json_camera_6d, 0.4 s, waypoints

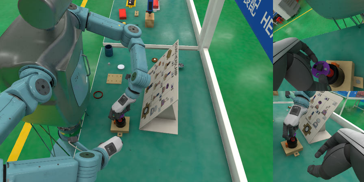R -107 206 781, -26 28 92, 85 -39 36, 12, tips 16 28 124, 15 66 125, 6 43 74. L -77 120 988, -3 66 75, 76 -47 45, 22, tips 17 -21 107, 17 -71 108, 6 -44 65. Base. Camera 904, 1 -67 -75
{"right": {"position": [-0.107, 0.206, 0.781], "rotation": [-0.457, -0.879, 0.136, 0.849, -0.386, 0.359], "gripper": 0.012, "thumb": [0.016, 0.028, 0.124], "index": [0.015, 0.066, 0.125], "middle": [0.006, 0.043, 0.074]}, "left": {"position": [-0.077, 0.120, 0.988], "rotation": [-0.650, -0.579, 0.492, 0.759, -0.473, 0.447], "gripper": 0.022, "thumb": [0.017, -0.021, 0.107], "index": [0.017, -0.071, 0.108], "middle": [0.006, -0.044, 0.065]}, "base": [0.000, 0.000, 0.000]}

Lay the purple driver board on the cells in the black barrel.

{"right": {"position": [-0.106, 0.206, 0.781], "rotation": [-0.457, -0.879, 0.136, 0.850, -0.386, 0.359], "gripper": 0.012, "thumb": [0.016, 0.028, 0.124], "index": [0.016, 0.065, 0.125], "middle": [0.006, 0.044, 0.073]}, "left": {"position": [-0.078, 0.132, 1.002], "rotation": [-0.651, -0.578, 0.491, 0.758, -0.474, 0.447], "gripper": 0.016, "thumb": [0.017, -0.024, 0.105], "index": [0.018, -0.067, 0.107], "middle": [0.006, -0.044, 0.065]}, "base": [0.000, 0.000, 0.000]}
